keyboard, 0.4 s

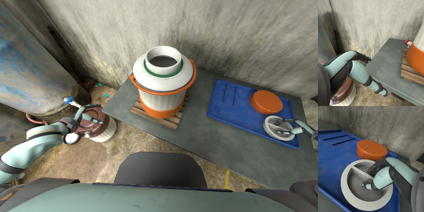R 617 536 178, -44 88 17, 35 0 94, 28, tips 13 20 105, 18 60 105, 4 60 105. L -289 462 226, 63 72 30, 43 0 -90, 81, tips 13 11 103, 18 -88 104, 3 -90 105. Base. Camera 1340, -1 87 50, 100 1 0

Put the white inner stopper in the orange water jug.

R> x15 thumb 0 7 0 index 0 -7 0 middle 0 -5 0
